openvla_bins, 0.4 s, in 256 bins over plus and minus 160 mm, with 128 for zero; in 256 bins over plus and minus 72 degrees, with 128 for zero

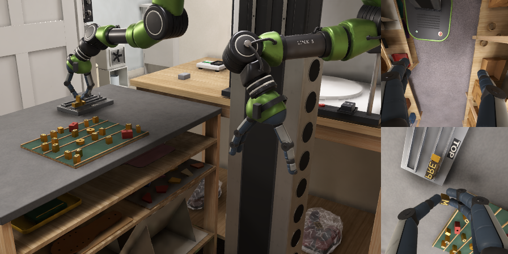R -412 -120 1556, -9 91 41, 99 12 -5, 11, tips 0 -15 145, 12 12 145, -12 15 146. L 160 67 931, -1 93 36, 73 25 -63, 126, tips 0 75 145, 12 -74 147, -12 -74 147. Base. Camera 533, 0 -93 -36

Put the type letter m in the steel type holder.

89 116 172 131 136 136 0 128 128 128 128 128 128 128 128 128 128 128 128 128 128 128 255 128 128 128 128 128 128 128 128 128 128 128 128
